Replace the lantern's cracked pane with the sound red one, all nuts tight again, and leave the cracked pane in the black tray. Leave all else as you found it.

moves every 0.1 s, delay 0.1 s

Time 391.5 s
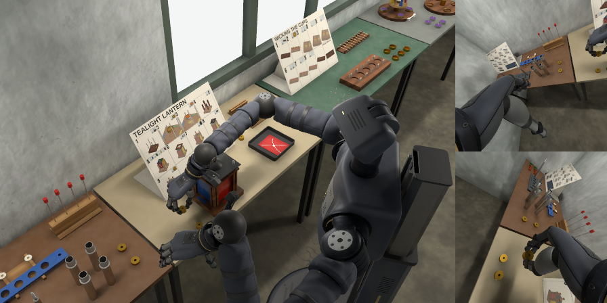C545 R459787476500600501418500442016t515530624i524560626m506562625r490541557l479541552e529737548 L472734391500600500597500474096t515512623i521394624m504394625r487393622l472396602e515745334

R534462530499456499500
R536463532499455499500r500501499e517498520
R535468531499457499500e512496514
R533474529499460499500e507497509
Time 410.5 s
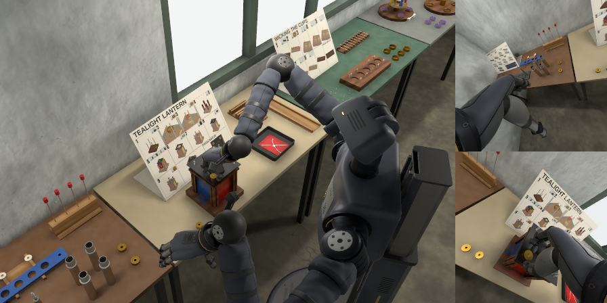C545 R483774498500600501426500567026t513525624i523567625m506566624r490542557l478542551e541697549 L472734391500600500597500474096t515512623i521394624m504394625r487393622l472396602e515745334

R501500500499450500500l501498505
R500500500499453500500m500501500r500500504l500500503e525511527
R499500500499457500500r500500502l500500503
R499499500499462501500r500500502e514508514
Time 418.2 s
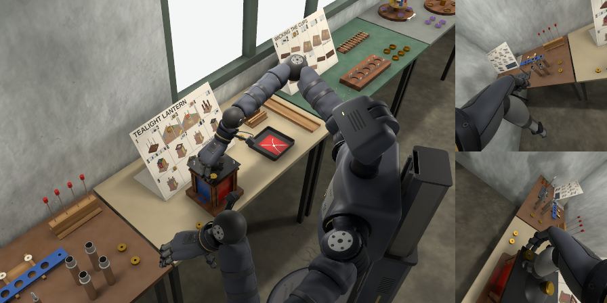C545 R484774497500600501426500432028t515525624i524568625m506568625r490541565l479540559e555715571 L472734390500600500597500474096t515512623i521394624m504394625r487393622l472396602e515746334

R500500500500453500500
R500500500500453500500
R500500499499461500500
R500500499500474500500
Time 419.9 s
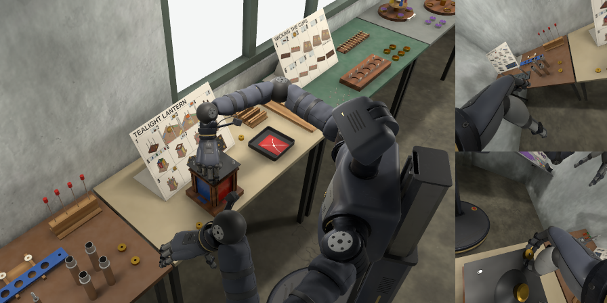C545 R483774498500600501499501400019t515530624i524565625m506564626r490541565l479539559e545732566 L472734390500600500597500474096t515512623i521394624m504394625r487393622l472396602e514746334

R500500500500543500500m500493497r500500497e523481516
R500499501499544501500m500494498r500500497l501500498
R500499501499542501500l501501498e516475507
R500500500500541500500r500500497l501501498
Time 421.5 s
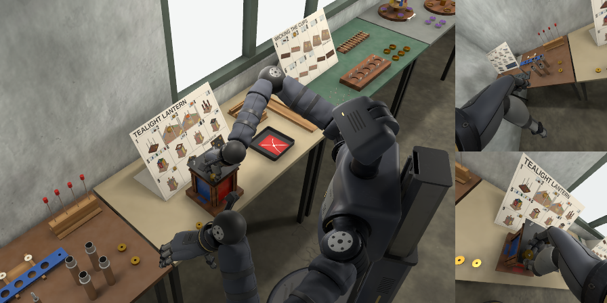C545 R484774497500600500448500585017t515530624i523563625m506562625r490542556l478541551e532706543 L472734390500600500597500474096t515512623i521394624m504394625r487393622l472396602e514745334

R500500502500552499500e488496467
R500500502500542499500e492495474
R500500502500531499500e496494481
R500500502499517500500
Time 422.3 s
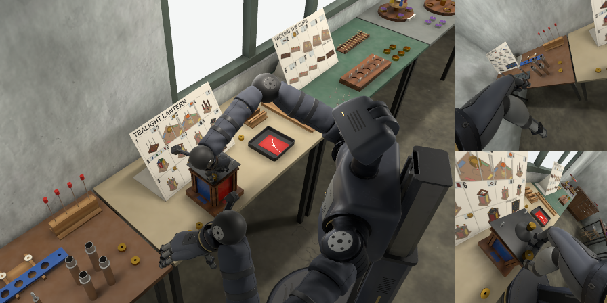C545 R483774497500600501542499591017t513529624i523562625m506561625r490543556l478542551e527702526 L472734390500600500597500474096t515512623i521394624m504394625r487393622l472396602e514746334

Rt503514496i500497499
hold
Rt503511497m500498499
R500500502499497500500t501504499i500499500m500499500
R500500502498494499500t500499500i499500500m500501500
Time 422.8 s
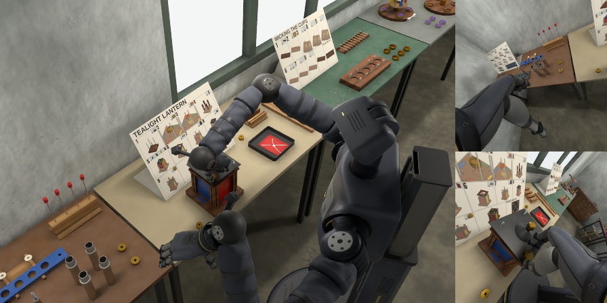C545 R483774497499600502542499591017t513530624i524562625m506562625r490543556l478542551e526702525 L472734390500600500597500474096t515512623i521394624m504394625r487393622l472396602e514746334

R500500502498485499500t500498500i500502500m500502500
R500501501499474499500t500497500i500504500m500504500
R501500501499462500500i500503500
R501500500499452500500e516487523
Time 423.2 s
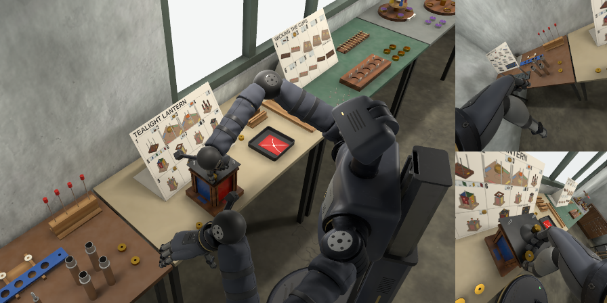C545 R483774498500600501520499598023t513526624i524564625m506564625r490543556l478542551e528700528 L472734391500600500597500474096t515512623i521394624m504394625r487393622l472396602e514746334

R501500500500447500500
R500500500500447500500
R500500500499447500500m500502500r500499502l500499501e525497538
R500500500500446500500t501500500i500501500r501497503l501497503
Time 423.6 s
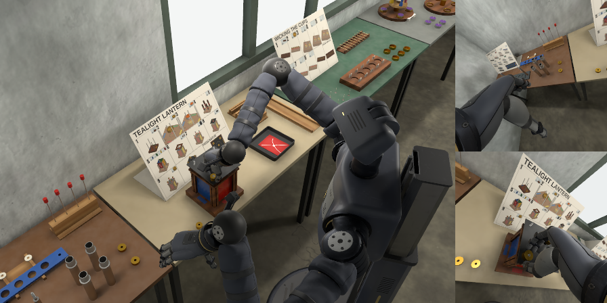C545 R483774498500600501448499585026t513525624i523565625m506566625r490543556l478542551e536697540 L472734390500600500597500474096t515512623i521394624m504394625r487393622l472396602e514746334

R501500500500446500500i500502501r500498506l501498505e530507543
R501500500499447500500r500499504
R500500501499450500500t501501500r500500503l500500502
R500500501499454500500r500500502l500500502e525510527
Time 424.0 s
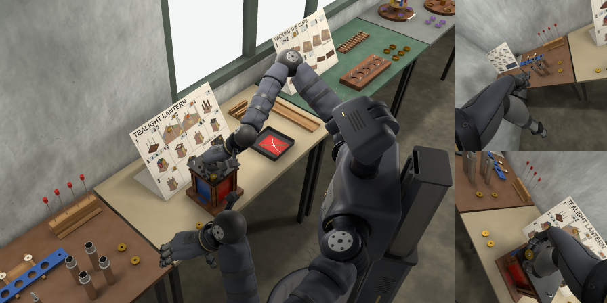C545 R484775498500600501401500512027t514525624i523567626m506568625r490540561l479539556e548699557 L472734391500600500597500474096t515512623i521394624m504394625r487393622l472396602e514746334

R499500501499458500500r500500502
R499499500499463500500r500500502
R499499500499466500500r500500502l500500502
R499500500499466500500r500500502e500528512
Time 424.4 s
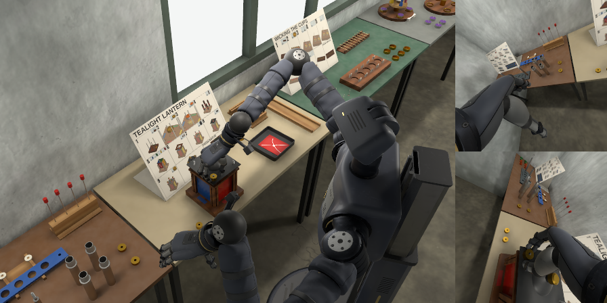C545 R484774498500600501412500453027t515526624i523567626m506568625r490540564l478539557e556704567 L472734390500600500597500474096t515512623i521394624m504394625r487393622l472396602e514746334

R499500501499465500500r500500502e495542512
R499500501500464499500l501500501e490549508
R500501501500460500500e485551501
R500501501500453500500
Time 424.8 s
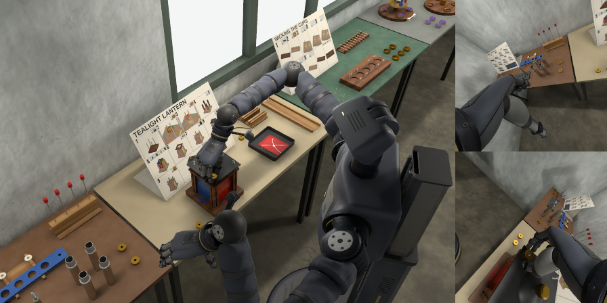C545 R483774498500600501447501415027t515526624i523567626m506568625r490540566l479539559e554720571 L472734391500600500597500474096t515512623i521394624m504394625r487393622l472396602e514746334

R500500500500452500500
R500499499500460500500
R500500499500474500500
R500500500500488500500
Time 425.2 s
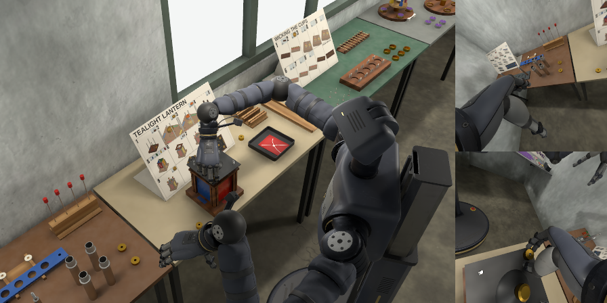C545 R483774498500600500507500400027t515526624i523568626m506568625r490540566l479539559e545732566 L472734390500600500597500474096t515512623i521394624m504394625r487393622l472396602e514746334

hold
hold
hold
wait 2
R500500499
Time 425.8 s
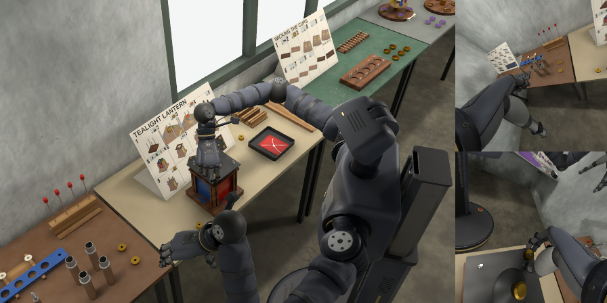C545 R483774498500600500512500401027t515526624i523568626m506568625r490540566l479539559e542732564 L472734391500600500597500474096t515512623i521394624m504394625r487393622l472396602e514746334

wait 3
R500500501t500505500i500494500m500495500
R500500501500501500500
R500500501500502500500t500505500i500494500m500495500
R500500500500502500500t500504500i500499499m500501500
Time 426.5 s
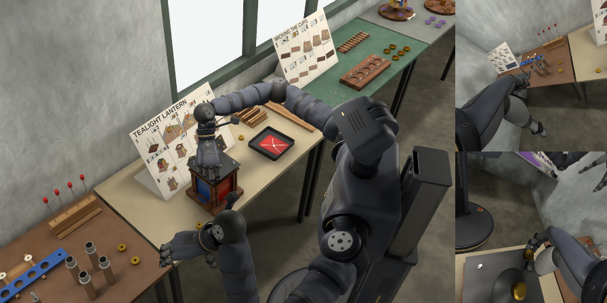C545 R483774498500600500512500401020t515529624i523564626m506565625r490540566l479539559e542732564 L472734391500600500597500474096t515512623i521394624m504394625r487393622l472396602e514746334

R500501500500504500500t501504499i500496499m500498499
R500501501500507500500t501508497i499494498m500495498r500500498l500500498
R500500500500514500500t501512496i499492498m500492497r500500497
R500500500500522500500l501500497
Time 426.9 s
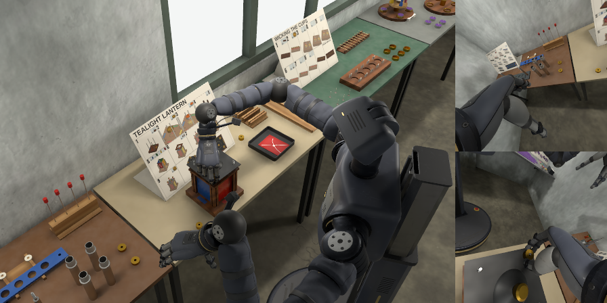C545 R483775498500600500505500400018t515531624i524563626m506565625r490540566l479539559e544732565 L472734391500600500597500474096t515512623i521394624m504394625r487393622l472396602e514746334

R500500501500534500500r500500497
R500500501500543500500t502512497r500500497l501501497e524478516
R500500501500544501500
R500500501500541501500r500500497l500500498
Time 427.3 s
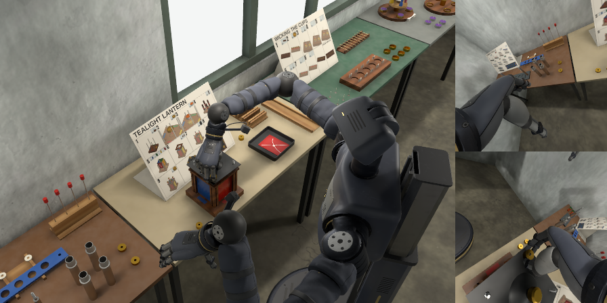C545 R483775498501600500467501406017t514531624i524562626m506564625r490540562l479539556e551728571 L472734390500600500597500474096t515512623i521394624m504394625r487393622l472396602e514746334

R500500501500539500500i498493498l500500498
R500500501500538500500r500501497l500500498
R500500501500539500500e495493495
R499500501500540500500
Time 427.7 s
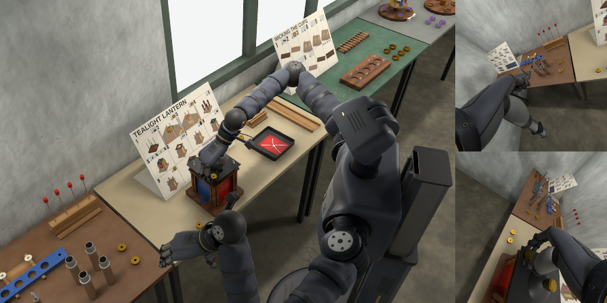C545 R484775498500600500415500447017t515531624i524562626m506564625r490540559l479540553e555719572 L472734390500600500597500474096t515512623i521394624m504394625r487393622l472396602e514746334

R499500501500545500500r499501498l500501499
R499500501500550500500
R499500501500553500500e468487468
R500500501501554500500m500495498r500502499l500501499
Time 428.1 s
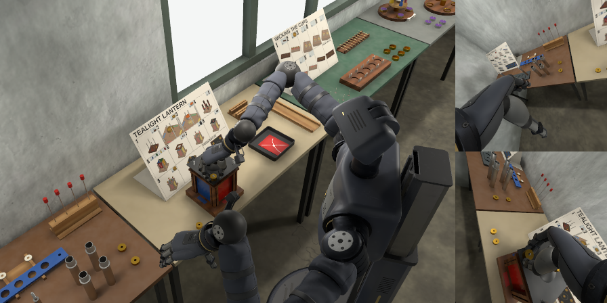C545 R483775497500600500400500510017t516531624i524562626m506563625r490541557l479541552e548717566 L472734390500600500597500474096t515512623i521394624m504394625r487393622l472396602e514745334

R500500501501554500500e466491459
R500500501501554500500e470487456
R500500501500555499500e477473451
R500501501500555499500e484466449
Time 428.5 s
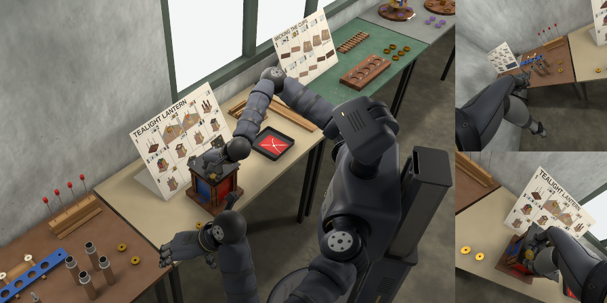C545 R483775497500600500438500578017t515530624i524562626m506563625r490543556l478542551e534712549 L472734390500600500597500474096t515512623i521394624m504394625r487393622l472396602e514746334

R500500501501555500500e486482457
R500500501500553500500e487497467
R500500502500544499500e492498476
R501500502500532499500e496495482
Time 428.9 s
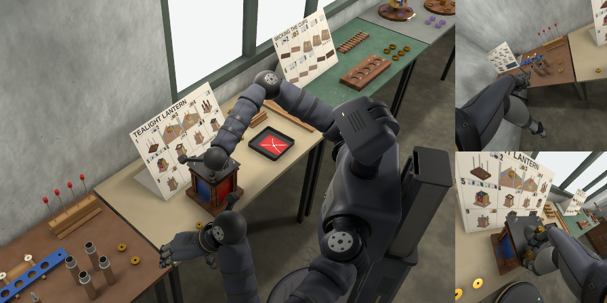C545 R483775497499600500513500599017t515530624i523561625m506563625r490543556l478542551e528704531 L472735390500600500597500474096t515512623i521394624m504394625r487393622l472396602e514746334

R501500501500517500500
hold
R501500501499501500500
hold
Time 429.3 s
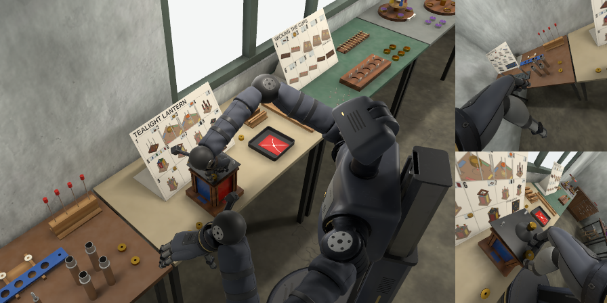C545 R483775497500600501542499591017t514530624i523561625m506562625r490543556l478542551e526703526 L472734390500600500597500474096t515512623i521394624m504394625r487393622l472396602e514746334

R500500501500500500500
hold
hold
hold
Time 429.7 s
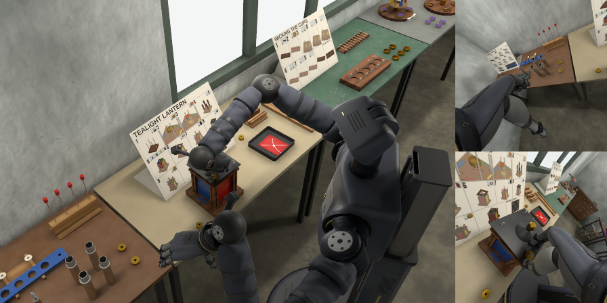C545 R483775497499600502542499591017t514530624i523561625m506562625r490543556l478542551e526703526 L472734390500600500597500474096t515512623i521394624m504394625r487393622l472396602e514746334

R501500501499496500500t503512497i500496499m500497499
R501500501499492499500t501505499i500498500m500499500
R500500501499483499500t500499500i500501500m500501500
R500500501499472500500t499498500i499502500m500502500
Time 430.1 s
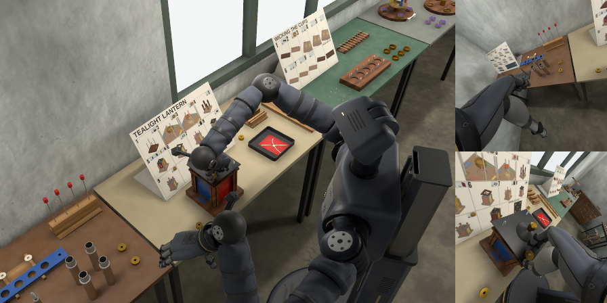C545 R483775498500600501535499594018t515529625i524561626m506563625r490543556l478542551e527702527 L472734390500600500597500474096t515512623i521394624m504394625r487393622l472396602e514746334

R501500501499460500500t499497500i499503500m500503500
R501500500499451499500t499497500i500504500m500504500e516487522
R501500500500447499500m500502500
R501500500500446500500i500504500m500501500r500499501l500499501
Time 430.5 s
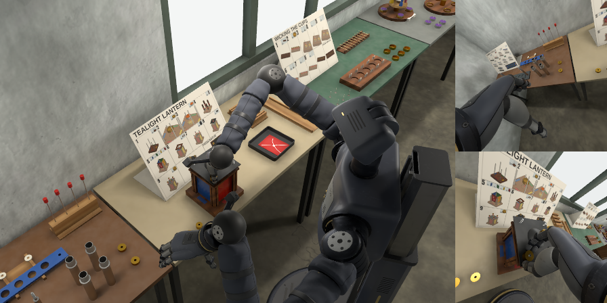C545 R483775498500600500474500597025t514525625i523565626m506566625r490543556l478542551e531699533 L472734391500600500597500474096t515512623i521394624m504394625r487393622l472396602e514746334

R500500500499446500500t500500499i500503500m500501500r500499502e525497540
R500500500499446500500t500501500r500498506l501498505
R501500500499446500500t501501500r500499504l501499504e530508543
R501500500499447500500r500499507
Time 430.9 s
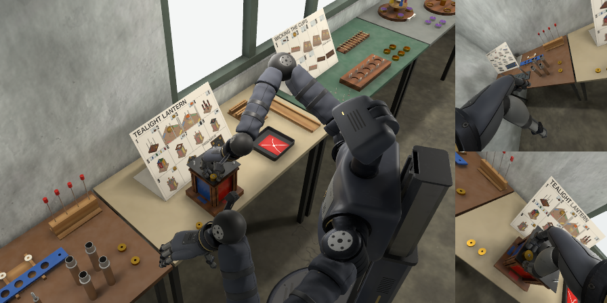C545 R483775498501600501412500548028t514525624i523568626m506568625r490541560l478540554e541697549 L472734391500600500597500474096t515512623i521394624m504394625r487393622l472396602e515745334

R500500500499450500500l500500502e529515536
R500500500499453500500r500499504e525510526
R500500500499457500500r500500502l500500502
R500499500499462501500e512510514
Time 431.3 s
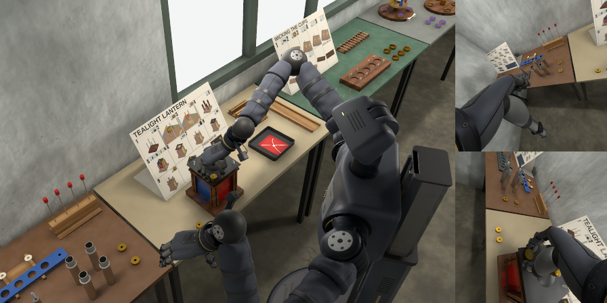C545 R484775498501600501403501477027t515526625i523568626m506568625r490540565l478540557e553702564 L472734391500600500597500474096t515512623i521394624m504394625r487393622l472396602e514746334

R499499500499465501500l500500502
R499500500499465500500e500533514
R499500500499464500500e495548514
R500501502499463500500l501500501e491550508
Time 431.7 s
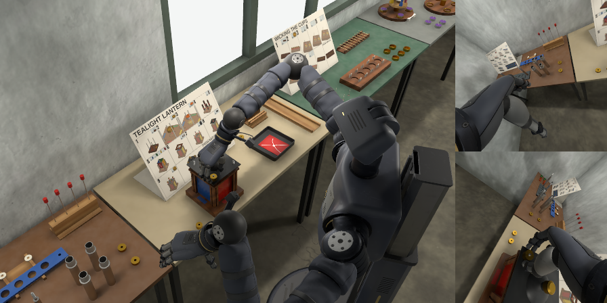C545 R483775497500600501428500431027t515526625i523568626m506568625r490541566l478539559e556710569 L472734390500600500597500474096t515512623i521394624m504394625r487393622l472396602e514745334

R500500501500458500500e483549498
R500500500500452500500
R500500500500454500500
R499500499500463500500
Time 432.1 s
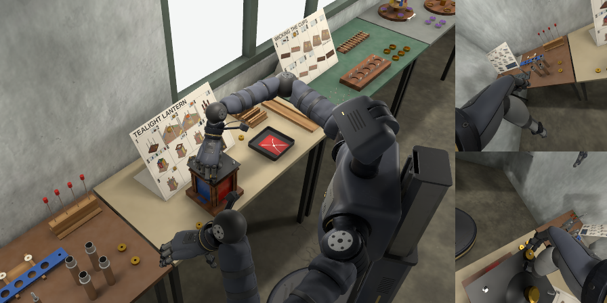C545 R483775498500600500475500403027t515526625i523568626m506568625r490541566l479539559e549730569 L472734391500600500597500474096t515512623i521394624m504394625r487393622l472396602e514746334

R500500499500476500500
hold
hold
hold
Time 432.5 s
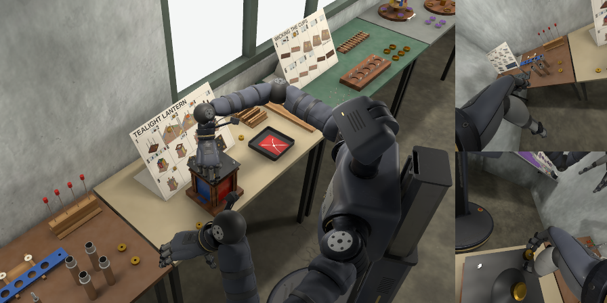C545 R483775498500600500513500401027t515526625i523568626m506568625r490541566l479539559e542733564 L472734391500600500597500474096t515512623i521394624m504394625r487393622l472396602e514746334

Rt500501500i501499500
Rt500506500i501494500m500496500
R500500500501501500500
R500500501501502500500t500505500i500494500m500496500
R500500501500502500500t500500499i499499499m500495500
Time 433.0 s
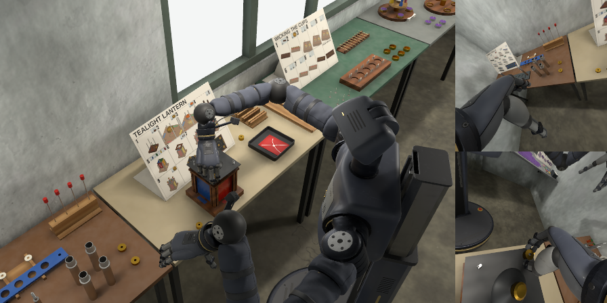C545 R483775498500600500512500401020t515530625i524564626m506565625r490541566l479539559e542733564 L472734391500600500597500474096t515512623i521394624m504394625r487393622l472396602e514746334

R500500501500504500500t500502499i499497499m500499500
R500501500500507500500t500507498i499495498m500498499r500500499l500500499
R500500501500514500500t501512497i499492498m499496498r500500497l500500497
R500500501500523500500t501512497
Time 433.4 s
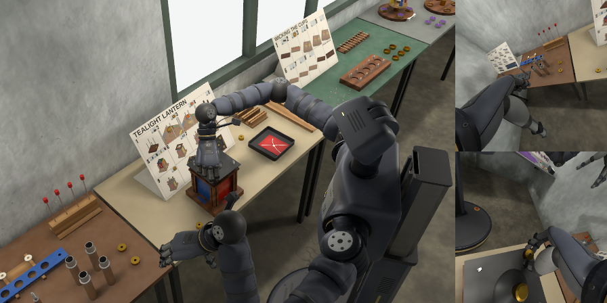C545 R483775498500600501506501400019t515530624i524564626m507564625r490541566l479539559e543733565 L472734390500600500597500474096t515512623i521394624m504394625r487393622l472396602e514746334

R500500501500534500500t502509498i499494499r500500497e522489517
R500500500500542500500r500500497l501501498e525479517
R500500500500543501500t502509498i498493498l501501498
R500500500500541501500t502511497i498492498m500496498r500500497l501501498
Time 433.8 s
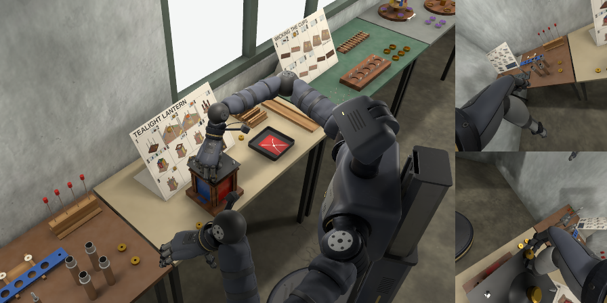C545 R483775498500600501459501409017t514531624i524564626m506563625r490540562l479540556e551728571 L472734391500600500597500474096t515512623i521394624m504394625r487393622l472396602e514746334

R500500500499540500500t502513497i498491498m500495498r500500497l500500498e509478502
R499500500499540500500l500500498
R499500500500540500500r500501497l500500498e496477492
R499501501500541500500i499492497l500501498
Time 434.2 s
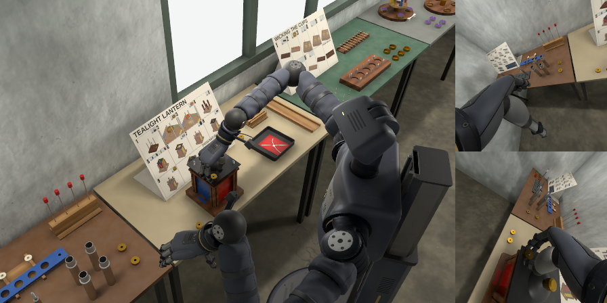C545 R483775498500600500415500447017t514531624i524563626m506563625r490540559l479540553e555719572 L472734391500600500597500474096t515512623i521394624m504394625r487393622l472396602e514745334

R499501501500545500500
R499501501501549500500e474485475
R499500501501551500500t502513496r499501499
R499500501500553500500e467487461
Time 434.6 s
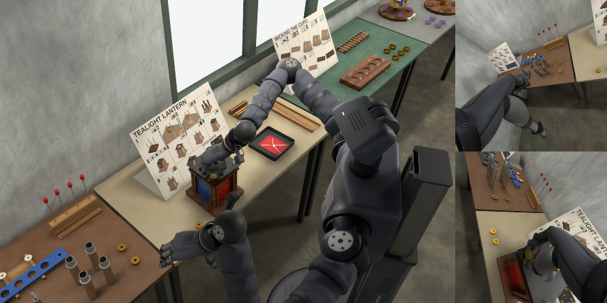C545 R484775498500600500401500510016t515531625i525563626m506562625r490541557l479541551e548712565 L472734390500600500597500474096t515512623i521394624m504394625r487393622l472396602e515745334

R499501501500555500500
R499500501501555500500
R499501501501555499500m500498499r500501499e474492456
R499501501500555499500e481480453
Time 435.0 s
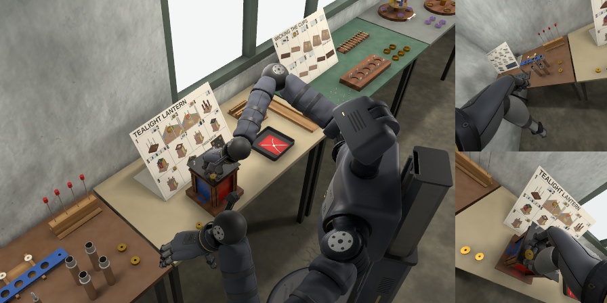C545 R483775497499600500438500578017t514530625i524562625m506561624r490542556l478542551e535709548 L472734390500600500597500474096t515512623i521394624m504394625r487393622l472396602e514745334

R499500501500555500500e485486459
R500500501500553500500e488493465
R500500502500544499500t505515496
R500500502500532499500e494499483
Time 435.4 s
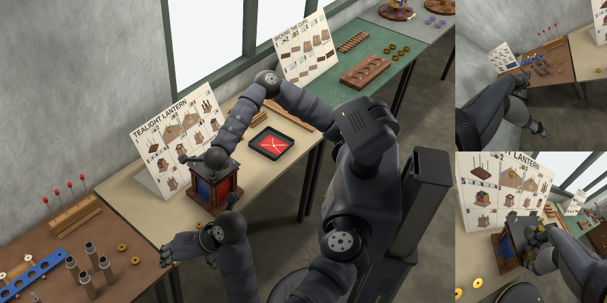C545 R483775497499600500503500600017t513530624i524561625m506562624r490543556l478542551e528703531 L472734390500600500597500474096t515512623i521394624m504394625r487393622l472396602e514746334

R500500502499518500500
R500500502499507500500
hold
hold
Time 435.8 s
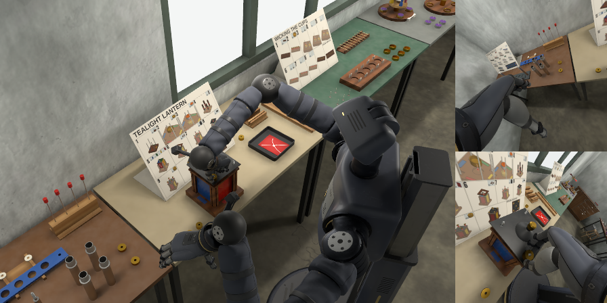C545 R483775497499600501542500591017t513530625i524561625m506562624r490543556l478542551e526703527 L472734390500600500597500474096t515512623i521394624m504394625r487393622l472396602e515745334

R500500501500500500500
hold
Rt506515496
hold
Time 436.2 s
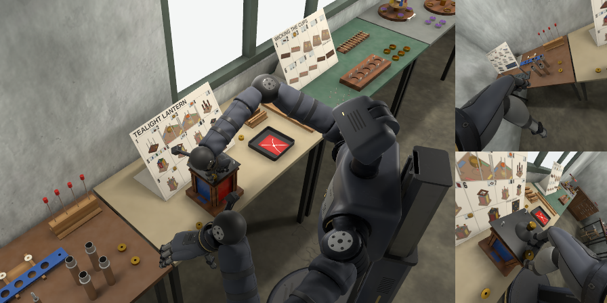C545 R483775497499600501542499591017t513530625i524561625m506562624r490543556l478542551e526703526 L472734390500600500597500474096t515512623i521394624m504394625r487393622l472396602e515745334

Rt505513497i499495499
R500500502499498499500t502505499i499498500m500499500
R500500502499494499500t499500500i500501500m500501500
R500501502499485499500t500498500i500502500m500502500
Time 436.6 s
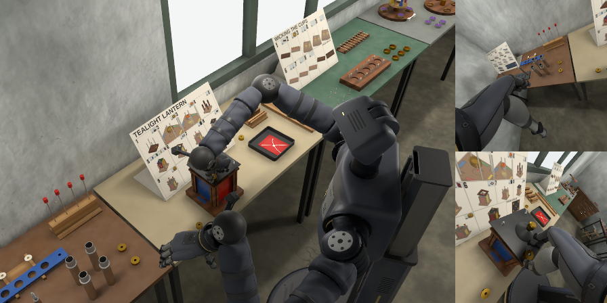C545 R483775497499600501541499591017t514529625i524562626m506562624r490543556l478542551e526703527 L472734390500600500597500474096t515512623i521394624m504394625r487393622l472396602e515745334

R500501501499475499500t500498500i500503500m500504500
R500501500499463499500t500497500i500504500m500504500
R500500500499452500500t500498499m500502500e515487522
R501500500499446500500
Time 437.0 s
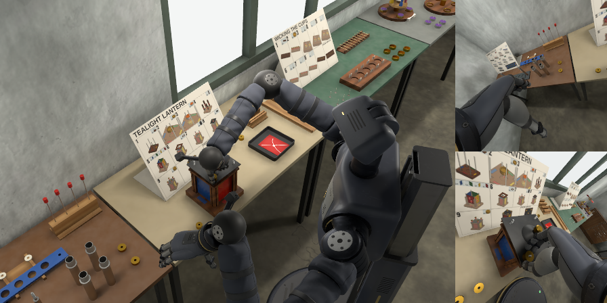C545 R483775498500600501506499600024t514526625i524565626m506565624r490543556l478542551e529701531 L472734391500600500597500474096t515512623i521394624m504394625r487393622l472396602e515745334

R501500499500445499500t499499499
R501500499500445499500t499500500e525496537
R500500500499445500500t501500500i500501500m500501500r500498504l500499502
R501500500499446500500t501501500m500502501r500499504l500498505e531507545
